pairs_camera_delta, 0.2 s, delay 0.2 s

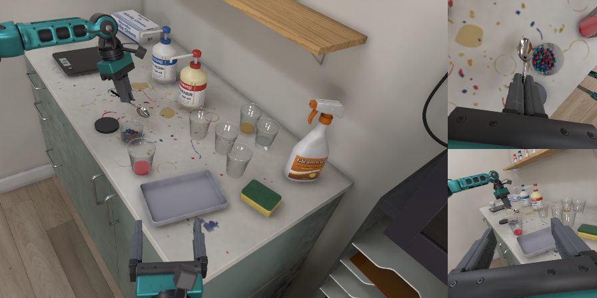R -95 139 579, -13 -67 73, 98 3 20, 88. L -291 -155 1007, 14 82 55, -38 56 -74, 6. Camera 689, 16 -74 -65

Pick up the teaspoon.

R: position x=+0 y=+0 z=+0 | L: position x=+5 y=+38 z=+57 rotation rx=-7.2 ry=+11.1 rz=-14.9 grip=-6
